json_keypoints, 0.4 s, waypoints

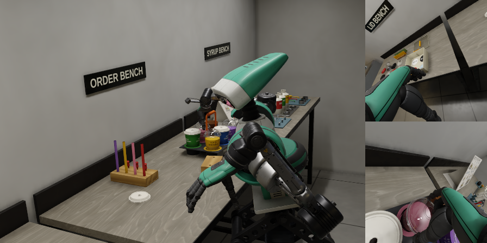R 330 -721 132, 0 0 -100, 25 -97 0, 63, tips 14 -6 124, 15 101 124, 6 44 69, -10 41 61, -22 40 55. L 195 521 261, 0 0 -100, -100 0 0, 96, tips 15 12 123, 21 -106 124, 4 -106 125, -13 -107 122, -28 -104 102. Base. Camera 133 1493 751, 13 -96 -26, -99 -12 -5
{"right": {"points": [330.5, -721.7, 251.7, 320.1, -681.3, 131.9, 340.8, -761.4, 131.6], "thumb": [14.2, -5.5, 123.7], "index": [14.8, 100.9, 124.2], "middle": [6.4, 43.6, 68.7], "ring": [-9.7, 41.0, 60.8], "little": [-21.6, 40.3, 55.4]}, "left": {"points": [195.3, 521.3, 381.1, 137.3, 521.2, 261.1, 253.3, 521.2, 261.1], "thumb": [15.1, 12.0, 123.1], "index": [21.1, -105.7, 124.2], "middle": [4.0, -106.2, 125.3], "ring": [-12.6, -106.9, 121.5], "little": [-28.1, -104.4, 102.2]}, "base": [0.0, 0.0, 0.000]}

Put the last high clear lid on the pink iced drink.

{"right": {"points": [330.6, -721.7, 251.5, 319.4, -678.4, 131.6, 341.7, -764.6, 131.4], "thumb": [14.1, -11.4, 123.1], "index": [15.0, 106.4, 123.6], "middle": [6.4, 43.6, 68.9], "ring": [-9.7, 41.1, 61.7], "little": [-21.4, 40.3, 55.5]}, "left": {"points": [195.4, 521.2, 381.2, 137.3, 521.1, 261.2, 253.3, 521.1, 261.2]}, "base": [-0.3, 0.0, 0.000]}
